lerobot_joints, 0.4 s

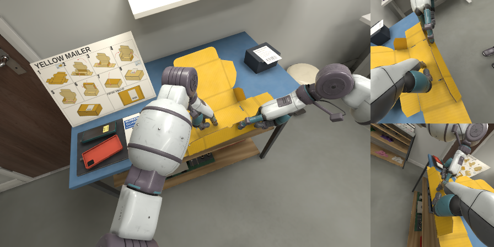R joints 44 39 -34 104 67 -66 -34, 639 -136 811, 3 6 -100, 39 92 7, 0, tips 36 102 107, 34 158 129, 8 54 93. L joints 66 24 -46 83 54 -94 -42, 729 128 825, -7 44 -90, -15 88 44, 0, tips 37 -102 108, 26 -166 132, 8 -54 93. Torso joints 499. Base. Camera 377 206 1426, 55 -8 -83, -33 -94 -12
{"right_j1.pos": 44.3, "right_j2.pos": 39.1, "right_j3.pos": -33.8, "right_j4.pos": 103.9, "right_j5.pos": 67.3, "right_j6.pos": -65.7, "right_j7.pos": -34.0, "right_grip.pos": 0, "right_thumb_x.pos": 36.3, "right_thumb_y.pos": 102.2, "right_thumb_z.pos": 107.1, "right_index_x.pos": 34.4, "right_index_y.pos": 158.2, "right_index_z.pos": 129.4, "right_middle_x.pos": 8.4, "right_middle_y.pos": 54.5, "right_middle_z.pos": 92.9, "left_j1.pos": 65.6, "left_j2.pos": 24.1, "left_j3.pos": -45.9, "left_j4.pos": 82.7, "left_j5.pos": 53.6, "left_j6.pos": -93.6, "left_j7.pos": -41.7, "left_grip.pos": 0, "left_thumb_x.pos": 36.8, "left_thumb_y.pos": -102.1, "left_thumb_z.pos": 107.6, "left_index_x.pos": 26.1, "left_index_y.pos": -165.9, "left_index_z.pos": 131.5, "left_middle_x.pos": 8.1, "left_middle_y.pos": -54.4, "left_middle_z.pos": 93.2, "t1.pos": 498.7, "forward.pos": 0.0, "left.pos": 0.0, "turn_left.pos": 0.0}

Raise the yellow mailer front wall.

{"right_j1.pos": 39.6, "right_j2.pos": 45.8, "right_j3.pos": -29.7, "right_j4.pos": 105.3, "right_j5.pos": 75.1, "right_j6.pos": -65.9, "right_j7.pos": -42.2, "right_grip.pos": 0, "right_thumb_x.pos": 36.4, "right_thumb_y.pos": 102.1, "right_thumb_z.pos": 107.9, "right_index_x.pos": 33.4, "right_index_y.pos": 157.3, "right_index_z.pos": 129.4, "right_middle_x.pos": 8.2, "right_middle_y.pos": 54.3, "right_middle_z.pos": 93.6, "left_j1.pos": 66.3, "left_j2.pos": 23.4, "left_j3.pos": -47.7, "left_j4.pos": 81.6, "left_j5.pos": 52.1, "left_j6.pos": -95.0, "left_j7.pos": -41.6, "left_grip.pos": 0, "left_thumb_x.pos": 36.3, "left_thumb_y.pos": -102.2, "left_thumb_z.pos": 108.0, "left_index_x.pos": 31.5, "left_index_y.pos": -163.8, "left_index_z.pos": 133.6, "left_middle_x.pos": 8.1, "left_middle_y.pos": -54.4, "left_middle_z.pos": 93.1, "t1.pos": 498.3, "forward.pos": 0.0, "left.pos": -0.1, "turn_left.pos": 0.0}
